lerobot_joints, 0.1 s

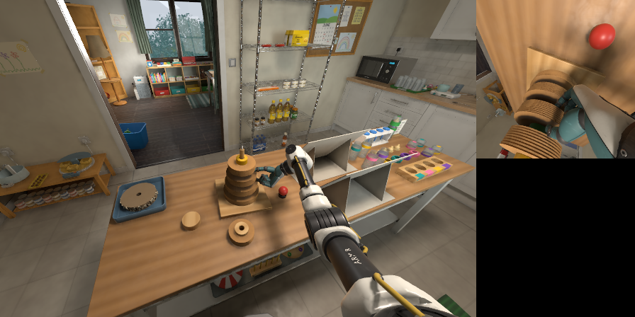R joints 45 28 53 68 -87 105, 628 -319 153, 48 88 -5, -2 -4 -100, 21, tips 14 22 124, 15 71 125, 7 45 63, -10 42 56, -22 42 51. Torso joints 389. Base. Head -20 36. Camera 82 -35 706, 75 -28 -60, -34 -94 0
{"j1.pos": 44.8, "j2.pos": 27.9, "j3.pos": 53.1, "j4.pos": 68.5, "j5.pos": -87.0, "j6.pos": 105.2, "grip.pos": 22, "thumb_x.pos": 14.4, "thumb_y.pos": 21.6, "thumb_z.pos": 124.4, "index_x.pos": 14.9, "index_y.pos": 71.1, "index_z.pos": 125.0, "middle_x.pos": 6.8, "middle_y.pos": 44.7, "middle_z.pos": 62.8, "ring_x.pos": -10.5, "ring_y.pos": 42.1, "ring_z.pos": 56.2, "little_x.pos": -22.0, "little_y.pos": 41.6, "little_z.pos": 50.9, "t1.pos": 389.5, "forward.pos": 0.0, "left.pos": 0.0, "turn_left.pos": 0.0, "pan.pos": -20.1, "tilt.pos": 35.9}

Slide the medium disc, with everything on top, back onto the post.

{"j1.pos": 44.7, "j2.pos": 27.8, "j3.pos": 53.1, "j4.pos": 68.0, "j5.pos": -87.1, "j6.pos": 105.3, "grip.pos": 23, "thumb_x.pos": 14.6, "thumb_y.pos": 21.1, "thumb_z.pos": 124.4, "index_x.pos": 14.8, "index_y.pos": 72.6, "index_z.pos": 125.1, "middle_x.pos": 6.8, "middle_y.pos": 43.9, "middle_z.pos": 63.3, "ring_x.pos": -10.7, "ring_y.pos": 42.3, "ring_z.pos": 56.0, "little_x.pos": -21.5, "little_y.pos": 41.6, "little_z.pos": 50.8, "t1.pos": 389.4, "forward.pos": 0.0, "left.pos": 0.0, "turn_left.pos": 0.0, "pan.pos": -20.1, "tilt.pos": 35.9}
